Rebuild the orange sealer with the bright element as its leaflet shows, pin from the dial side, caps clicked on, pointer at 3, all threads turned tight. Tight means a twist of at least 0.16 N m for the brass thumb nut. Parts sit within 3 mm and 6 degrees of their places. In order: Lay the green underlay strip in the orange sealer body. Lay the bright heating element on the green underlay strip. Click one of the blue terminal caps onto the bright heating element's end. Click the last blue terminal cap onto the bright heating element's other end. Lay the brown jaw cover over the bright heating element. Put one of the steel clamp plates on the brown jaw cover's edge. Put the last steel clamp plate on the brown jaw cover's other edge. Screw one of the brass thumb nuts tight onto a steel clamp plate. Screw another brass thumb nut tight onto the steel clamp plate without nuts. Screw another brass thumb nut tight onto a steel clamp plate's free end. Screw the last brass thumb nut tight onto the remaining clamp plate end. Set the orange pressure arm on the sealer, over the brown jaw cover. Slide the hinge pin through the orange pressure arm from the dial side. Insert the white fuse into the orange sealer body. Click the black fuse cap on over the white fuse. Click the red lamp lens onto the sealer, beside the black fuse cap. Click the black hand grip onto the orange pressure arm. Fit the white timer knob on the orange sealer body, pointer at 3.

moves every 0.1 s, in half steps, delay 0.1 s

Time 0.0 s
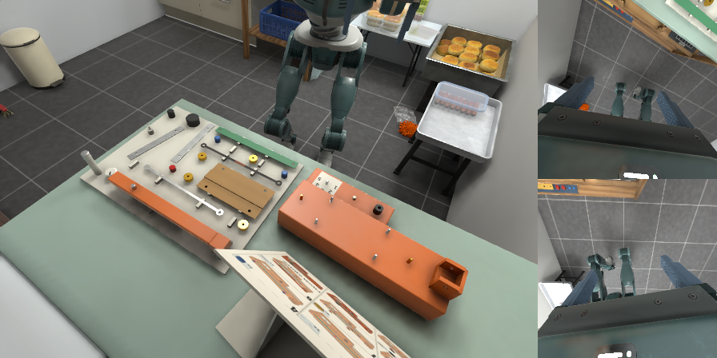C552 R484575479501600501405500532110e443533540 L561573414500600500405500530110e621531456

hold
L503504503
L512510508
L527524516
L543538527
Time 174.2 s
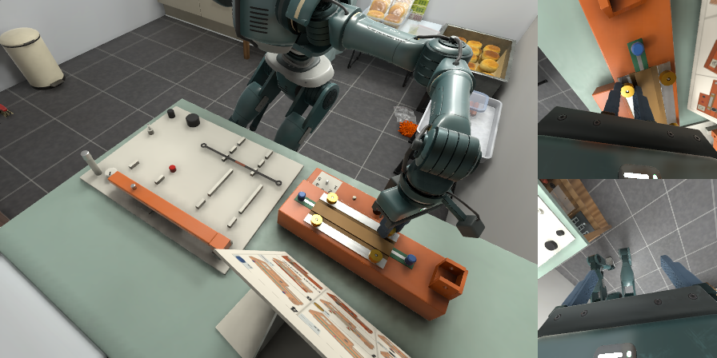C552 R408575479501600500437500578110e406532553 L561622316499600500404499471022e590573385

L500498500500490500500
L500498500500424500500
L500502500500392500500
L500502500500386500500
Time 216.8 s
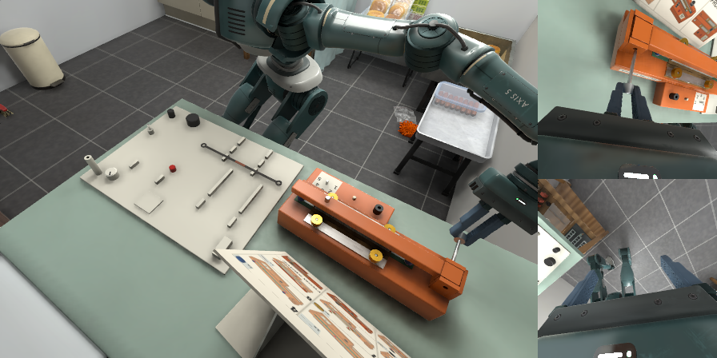C552 R395575486501600500446500584110e401532559 L592619310453585476422473556016e582565390

L494500490
L492500489
L491498491
L493498492
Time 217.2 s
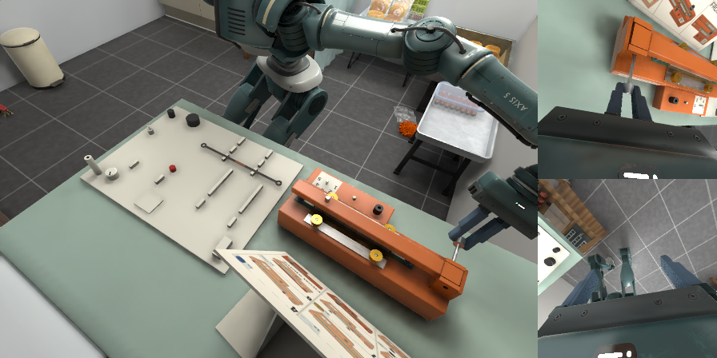C552 R395575486501600500446500584110e401532559 L590619308453585475422473556016e581566388

L493500492
L493500492
L491500491
L492500489
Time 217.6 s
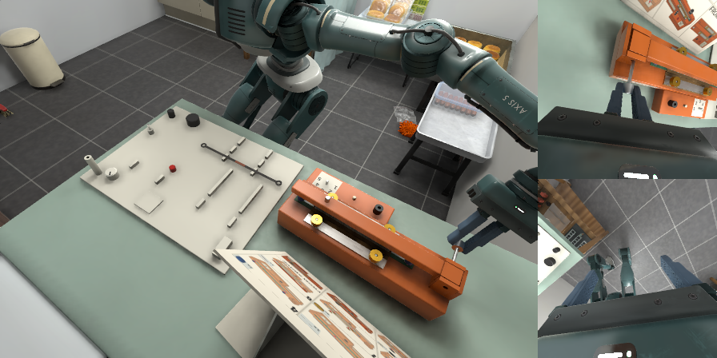C552 R395575486501600500446500584110e401532559 L589619306453585475422473556016e580566386

L492500489
L493500492
L493500492
L493498492
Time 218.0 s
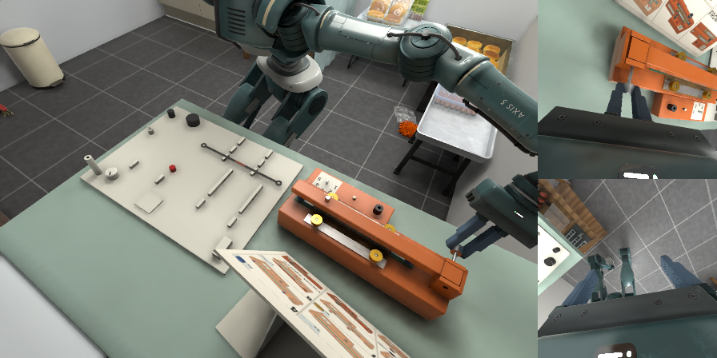C552 R395575486501600500446500584110e401532559 L588619304453585475422473556016e578567384

L492500489
L492500489
L493500492
L493500492
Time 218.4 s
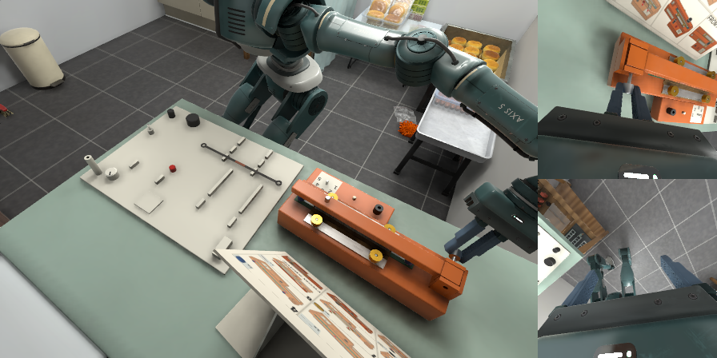C552 R395575486501600500446500584110e401532559 L586619302453585476422473556016e576568382

L491500491
L492500489
L493498492
L493500492
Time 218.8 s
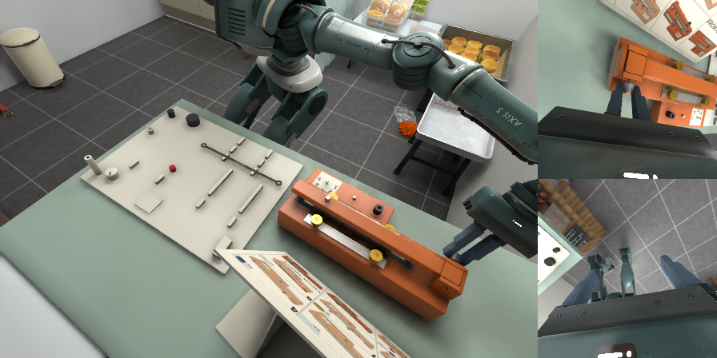C552 R395575486501600500446500584110e401532559 L584619300453585475422473557016e574569380

L493500492
L495500493
hold
L496500498
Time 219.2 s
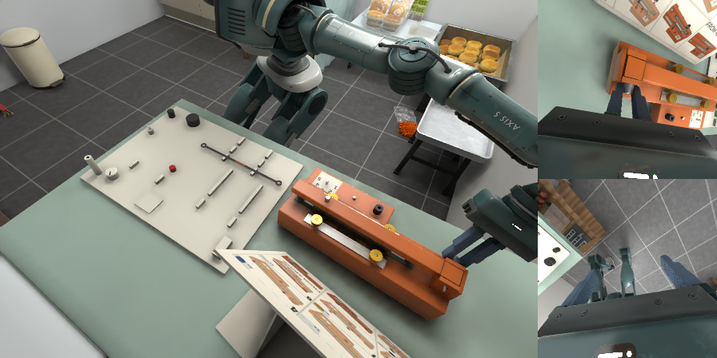C552 R395575486501600500446500584110e401532559 L584619299453585476422473557016e572570377

hold
hold
L500500500500500500500
hold
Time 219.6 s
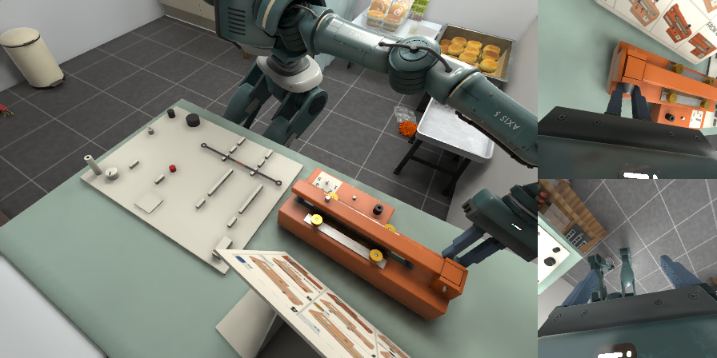C552 R395575486501600500446500584110e401532559 L584619299453585476422473557016e572570378

hold
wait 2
L498500499500500500514
hold
hold
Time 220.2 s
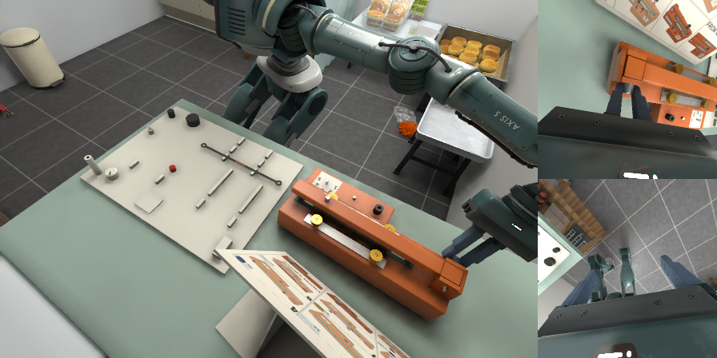C552 R395575486501600500446500584110e401532559 L584619299453585476422473557022e572570377

hold
L502498501
L504494502
L509486505
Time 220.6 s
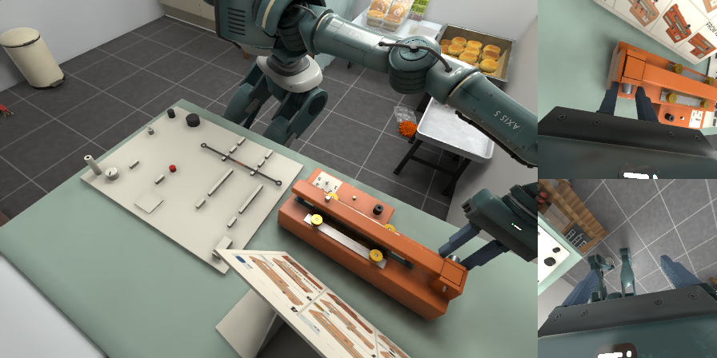C552 R395575486501600500446500584110e401532559 L584619299453585476422473557030e572570378

L513478509
L513480509
hold
hold
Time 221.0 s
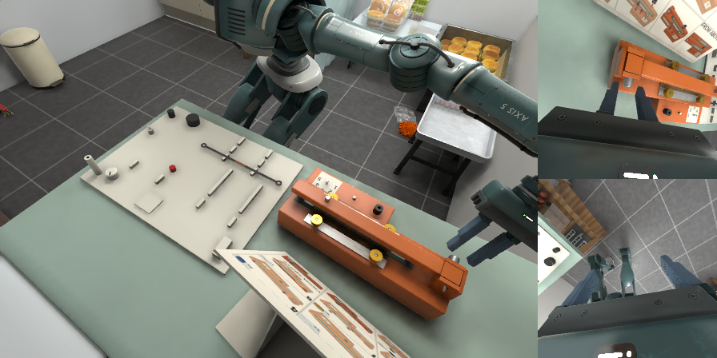C552 R395575486501600500446500584110e401532559 L586615300454585475422474556030e572569378

hold
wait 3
Le504514500
L499500502
L500500500501500503500e499516502
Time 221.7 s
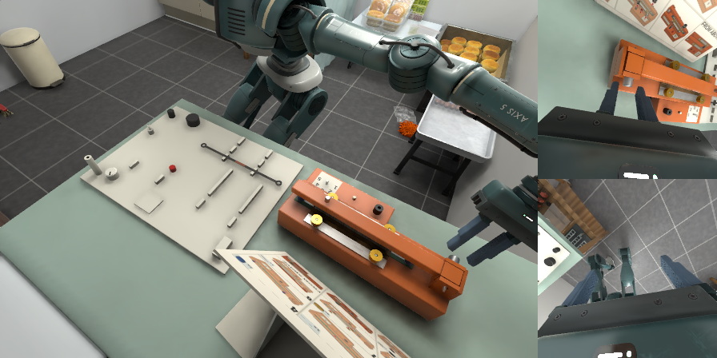C552 R395575486501600500446500584110e401532559 L586615301454585476422474557030e572570378

Re500500500 L503502504502500501500e496516495
Le494514495
hold
L500500500e500510500
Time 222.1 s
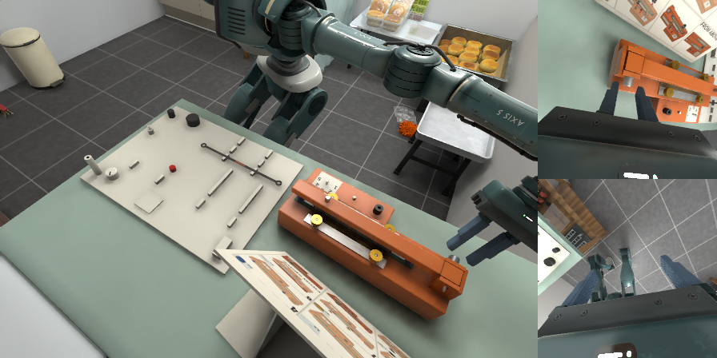C552 R395576486501600500446500584110e400532559 L586615301453585476422473557030e572573377

L499504502e502516496
hold
hold
hold
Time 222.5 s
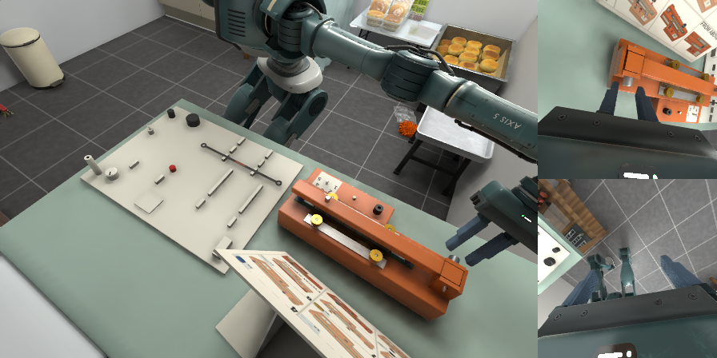C552 R395575486501600500446500584110e401533559 L586615300453585476422473557030e572575377

L500502500502500501500e496506495
Le489516490
Le492510494
Le496510495
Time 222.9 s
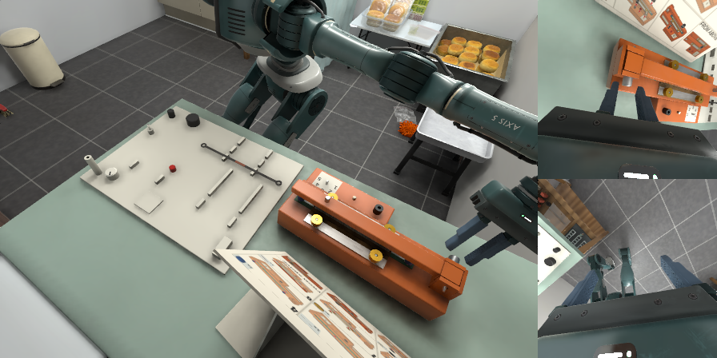C552 R395575486501600500446500584110e401532559 L586615300452584476422473557030e571576377

Re500500500 L500500500e492514494
hold
hold
L499488502
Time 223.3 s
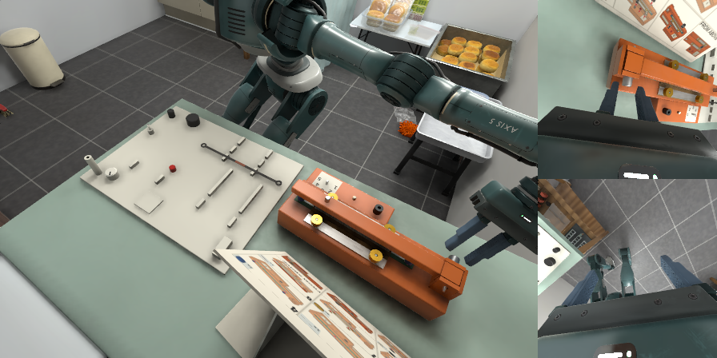C552 R395575486501600500446500584110e401532559 L586615300452584475422473557030e570577376

L498474504499502497500
L489470508494510495500
L478476516490518493500
L468482519490524493500
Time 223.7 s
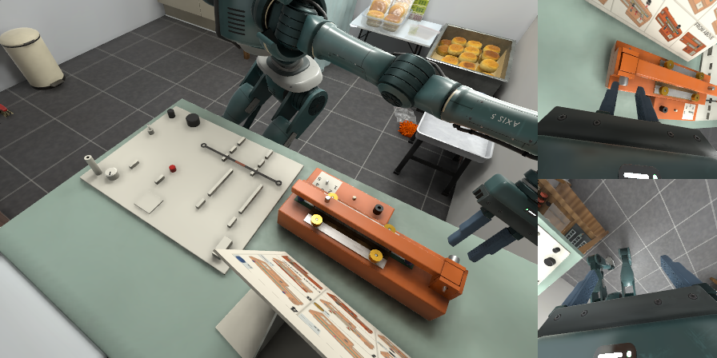C552 R395575486501600500446500584110e401532559 L585610301454585476423476560030e573579378

L465482520489526490488
L452480527483536485500e535522542
L433480540476550481500e547512558
L416484549473562477500e545502561
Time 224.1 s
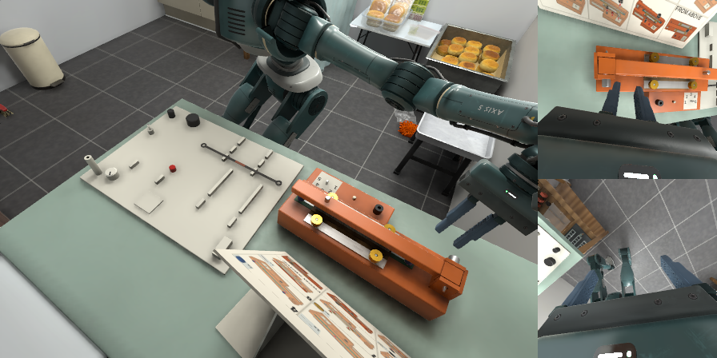C552 R395575486501600500446500584110e401532559 L577607306456587477436488576021e579586385

L407486554473568477500e533502550
L405490555473572477500e520508535
L405492555473572477500e512512524
L405496555475572478500e506510514
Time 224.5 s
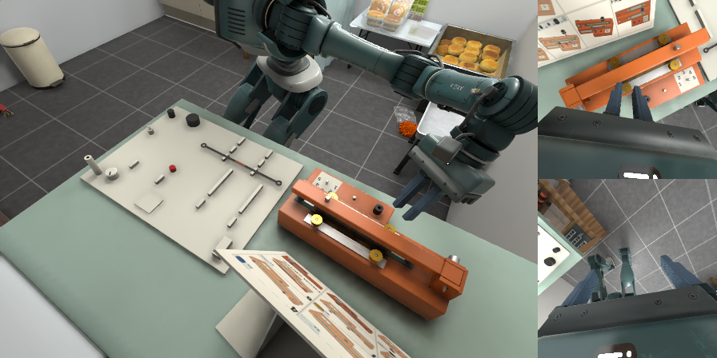C552 R395575486501600500446500584110e401532559 L555604319461590480485515598018e587588397

L405496555478572477500e502504505
L404498557478574477500e497502496
L403500554477574479500e496498491
L404500552479574480500e491494482
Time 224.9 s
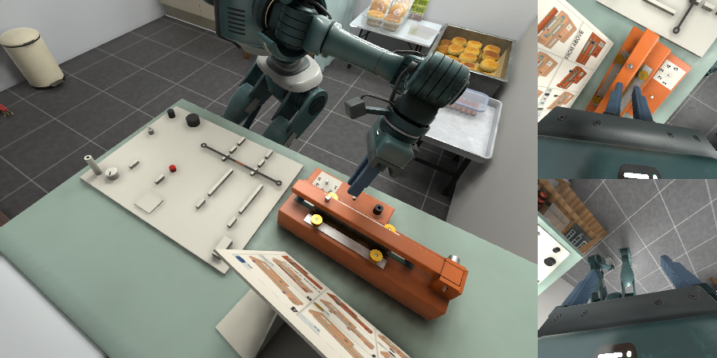C552 R395575486501600500446500584110e401532559 L538604330466593483532529590018e587589398

L405502555481576479500e485490472
L407502556483576480500e481488466
L405504555482576482500e477484461
L402504556484576483500e470478453
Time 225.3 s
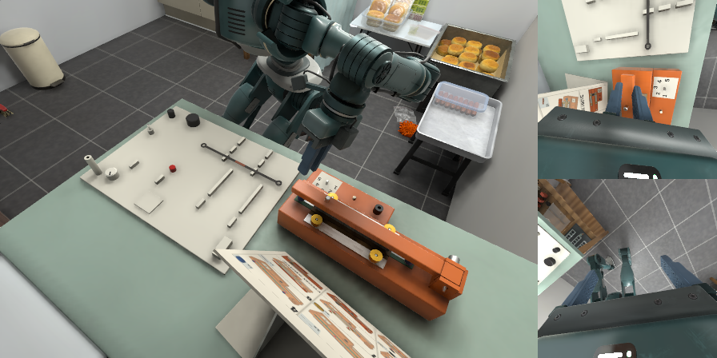C552 R395575486501600500446500584110e401532559 L518604342472595486578531554018e585587393

L402504556487574482500e461474444
L405506555487574482500e449476438
L405508555488576485500
L402508556489578486500
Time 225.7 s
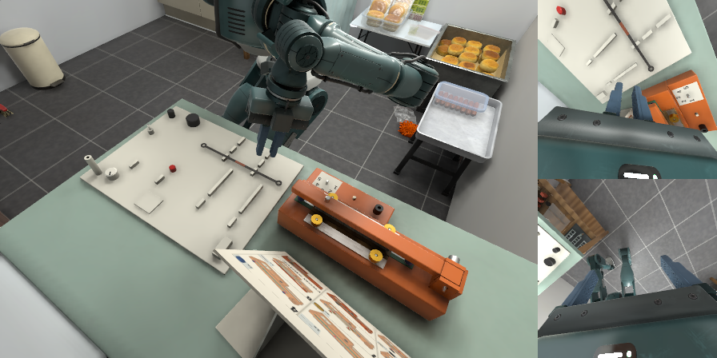C552 R395575486501600500446500584110e401532559 L498606354478597489597522501018e576582381

L404510557489576486500
L404512557491576487500
L404512557493576487500
L404512557493576487500
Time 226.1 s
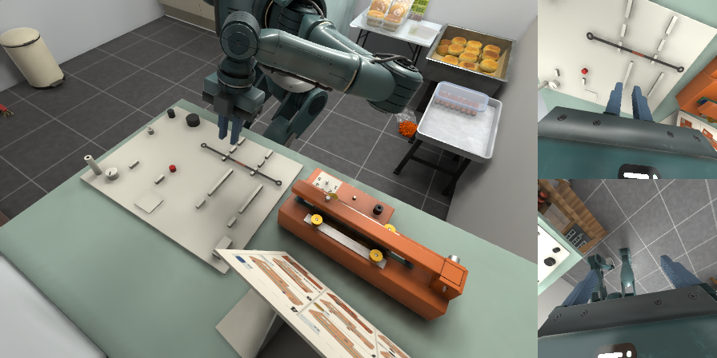C552 R395575486501600500446500584110e401532559 L478608366483598492584510447018e559575368

L403512558495578488500e388466461
L406514557497576489500
L407516556496576491500
L407520558497578492500
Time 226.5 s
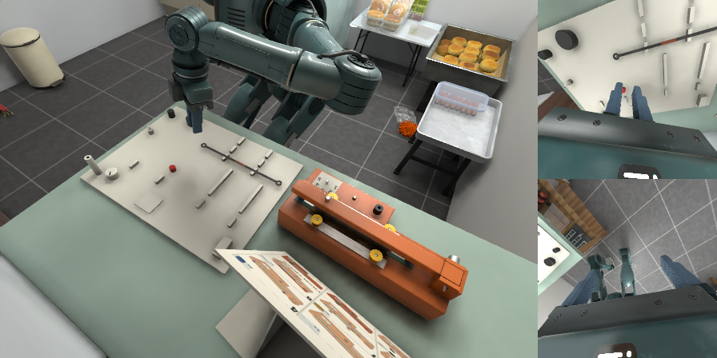C552 R395575486501600500446500584110e401532559 L458610379489599495543500410018e535569359

L408518557498578490500
L407520558498578490500
L407524558500576491500
L415530553502570492500e395502525
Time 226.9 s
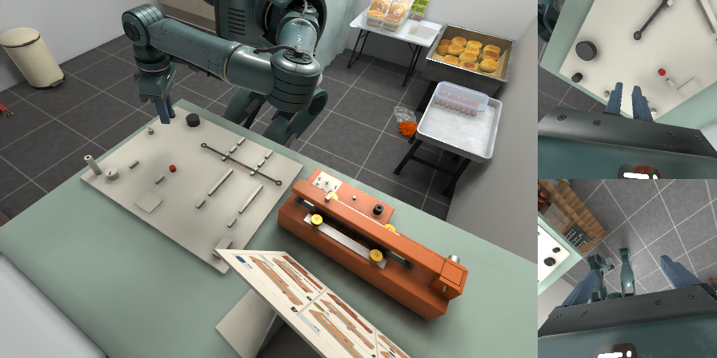C552 R395575486501600500446500584110e401532559 L439615391495600498486498401018e509567359

L422534548503564495500
L440534534502550496500
L466530519501530498500
L486520506500514500500
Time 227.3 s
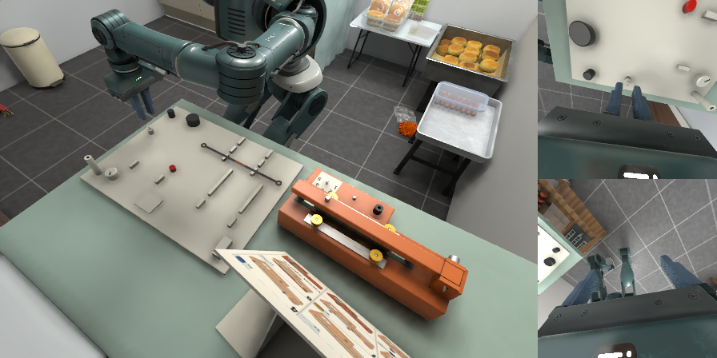C552 R395575486501600500446500584110e401532559 L422621401500600501444501417018e489569364

hold
hold
L500502500
L504508497500498500500
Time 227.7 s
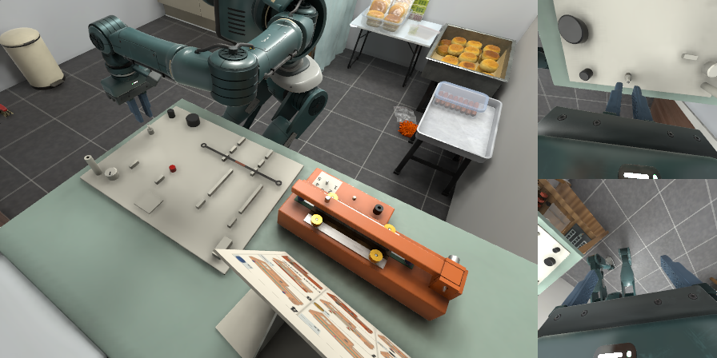C552 R395575486501600500446500584110e401532559 L421624402500600501438501421018e486570365

L506516496500496500500
L505524496
L501530498
L500528500
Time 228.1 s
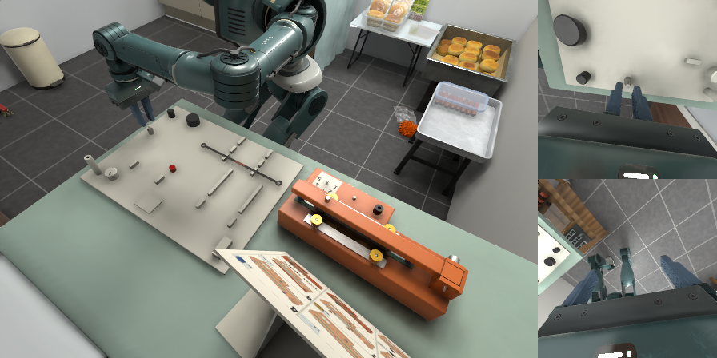C552 R395575486501600500446500584110e401532559 L421628401500600501440501420018e487571365

L502522501
L500514500
hold
hold
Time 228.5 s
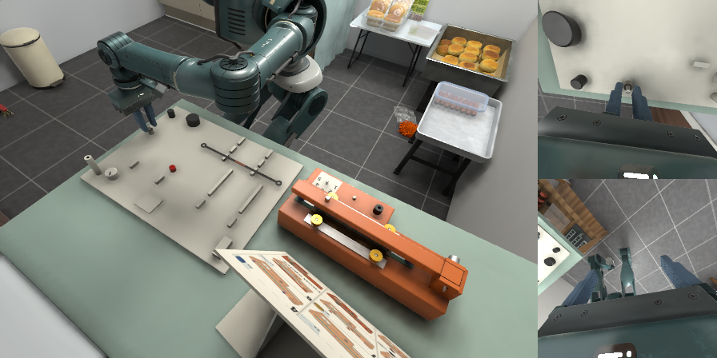C552 R395575486501600500446500584110e401532559 L421632401500600501440501420018e487574365

L500500500500500500488
hold
hold
hold
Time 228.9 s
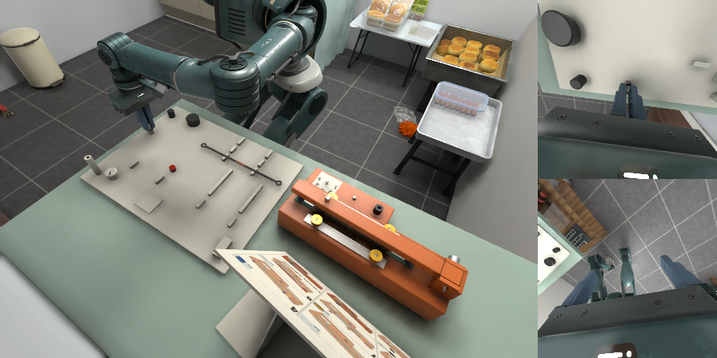C552 R395575486501600500446500584110e401532559 L421632401500600501440501420006e487574365

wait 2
L500492500
L501480498
L504460497
L512442495
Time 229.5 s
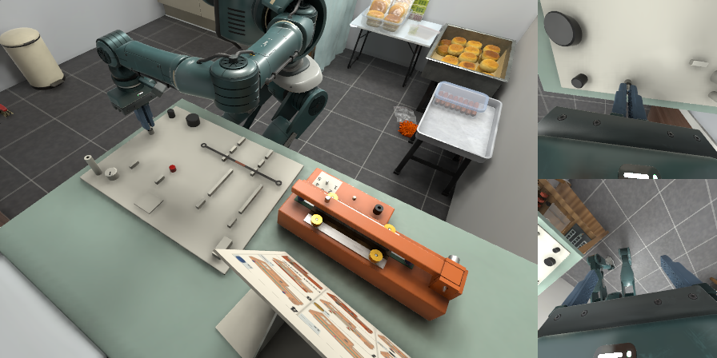C552 R395575486501600500446500584110e401532559 L421630401500600501440501420006e487573365

L539438482
L568444467500502500500
L584458458
L590470456e597490477
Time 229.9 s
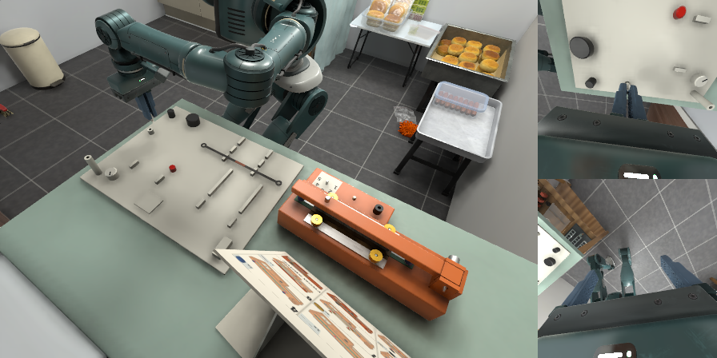C552 R395575486501600500446500584110e401532559 L429618397500600501439500420006e496568362

L593478453e603494483
L595480454501502498500
L596484452
L596488452498500499500
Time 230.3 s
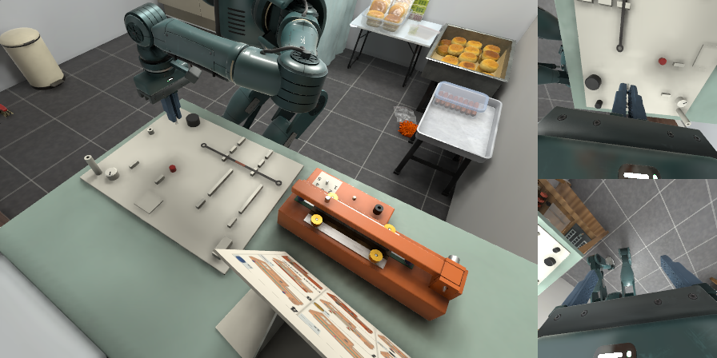C552 R395575486501600500446500584110e401532559 L449613388500600501439501421006e518568358

L599490452498500499500
L596490452
L596492452
L596496452
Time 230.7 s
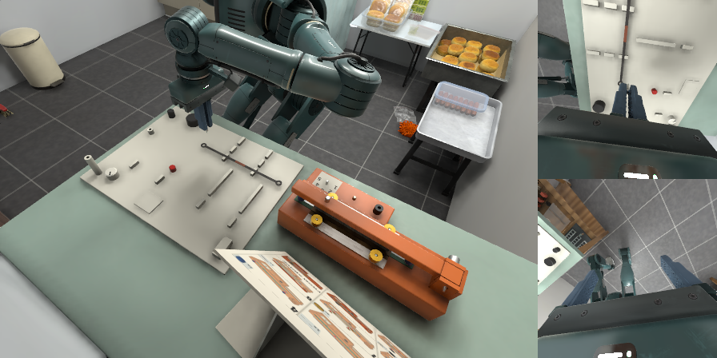C552 R395575486501600500446500584110e401532559 L469610378499600501438500421006e541571360

L596498452499502497500
L598498453
L598500453500502500500
L596500452
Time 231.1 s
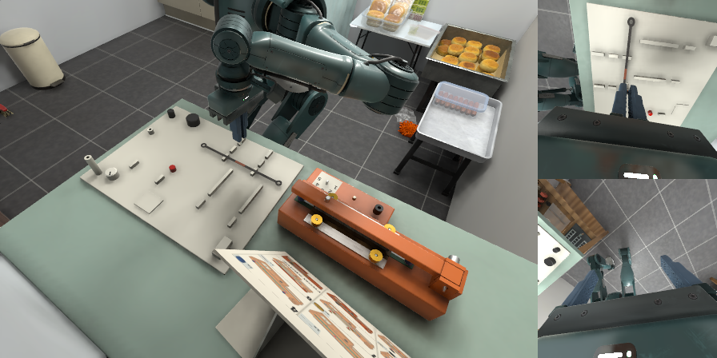C552 R395575486501600500446500584110e401532559 L489610368500600501438500422006e561576369

L596500452e566526556
L595502454501502498500e556516553
L597502455e552496556
L598502453e554478561
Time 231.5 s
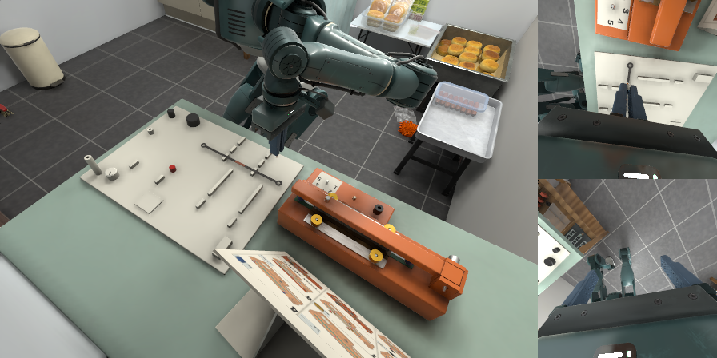C552 R395575486501600500446500584110e401533559 L509610357498600501437500423006e576581381

Re499496502 L598504453498502499500e545464561
L595506454e538456558
L595508454498502499500e531450554
L596508452
